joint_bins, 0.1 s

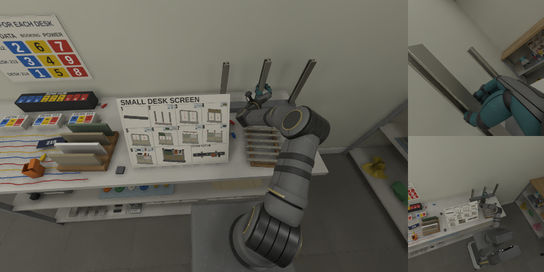R joints 33 61 34 90 21 -72 51, 680 -165 169, 100 -4 4, -4 -100 2, 14, tips 12 25 103, 17 51 105, 3 51 104. Torso joints 581. Base. Camera 14 154 694, 59 -4 -81, -6 -100 0

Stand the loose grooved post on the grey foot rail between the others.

129 128 130 125 133 134 125 0 128 128 128 128 128 128 128 128 128 128 128 128 128
